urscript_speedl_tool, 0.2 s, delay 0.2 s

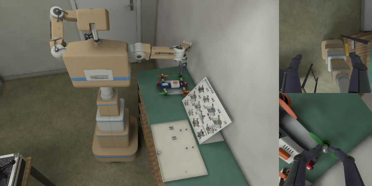R 371 1213 1305, 0 100 -1, 65 0 76, 14, tips 0 -16 146, 0 14 146. L -445 1013 1456, 0 100 0, 100 0 1, 126, tips 0 75 146, 0 -74 147. Base. Camera 1293, -1 75 66, 100 1 0

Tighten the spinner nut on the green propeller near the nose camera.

speedl(in_tool([0.000, 0.003, -0.001, 0.03, -0.01, 2.11]), a=5) # right
rq_move(255) # right
set_thumb([0.000, 0.000, 0.000]) # right
set_index([0.000, 0.000, 0.000]) # right
speedl(in_tool([0.000, 0.000, 0.000, 0.00, 0.00, 0.00]), a=5) # left
rq_move(0) # left
set_thumb([0.000, 0.000, 0.000]) # left
set_index([0.000, 0.000, 0.000]) # left
set_base([0.000, 0.000, 0.00])
